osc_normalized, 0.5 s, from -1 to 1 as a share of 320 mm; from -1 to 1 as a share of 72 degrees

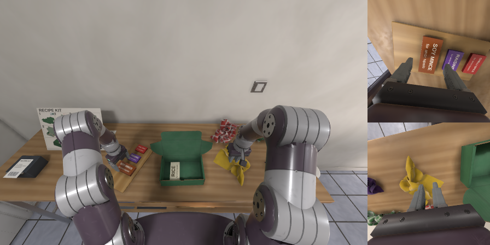R 404 -261 1021, 6 -1 -100, 0 100 -1, 22. L 427 365 935, 0 0 -100, 92 -40 0, 78. Base. Camera 25 1 1653, 72 0 -69, 0 -100 0

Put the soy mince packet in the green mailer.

[0.001, 0.001, 0.000, 0.000, 0.000, 0.000, 0.54, 0.002, -0.001, -0.158, 0.000, 0.000, 0.000, -0.49, 0.000, 0.000, 0.000]
